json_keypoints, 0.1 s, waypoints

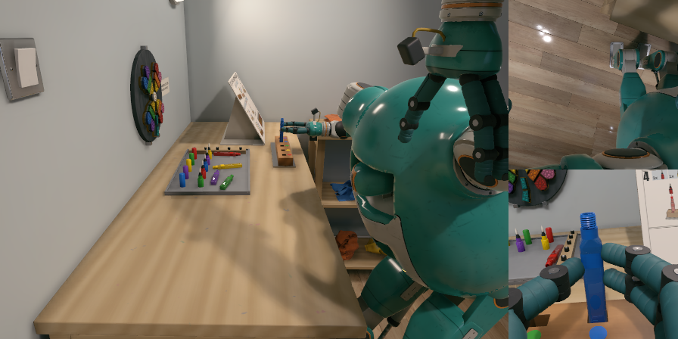R 117 -678 93, 97 -26 2, -26 -97 -3, 12, tips 0 -15 145, 12 13 146, -12 14 147. L 242 285 309, 0 0 -100, 0 -100 0, 126, tips 0 75 145, 12 -74 147, -12 -74 147. Base. Camera 580 645 441, -23 -91 -35, -97 25 0
{"right": {"points": [1.3, -646.7, 90.5, 121.2, -662.7, 93.1, 113.0, -693.2, 92.0], "thumb": [0.0, -15.0, 144.7], "index": [11.5, 13.3, 146.3], "middle": [-11.5, 14.2, 146.7]}, "left": {"points": [242.2, 285.0, 429.1, 242.2, 211.9, 309.1, 242.4, 358.0, 309.1], "thumb": [0.0, 75.1, 145.4], "index": [11.5, -74.0, 146.6], "middle": [-11.5, -74.0, 146.6]}, "base": [0.0, 0.0, 0.000]}

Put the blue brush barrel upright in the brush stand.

{"right": {"points": [1.3, -646.7, 86.6, 119.7, -668.3, 86.9, 114.5, -687.6, 86.3], "thumb": [0.0, -0.7, 138.2], "index": [11.5, 0.4, 141.4], "middle": [-11.5, 2.2, 141.7]}, "left": {"points": [242.0, 285.0, 429.5, 242.0, 211.9, 309.6, 242.0, 358.0, 309.5]}, "base": [0.2, 0.3, 0.001]}
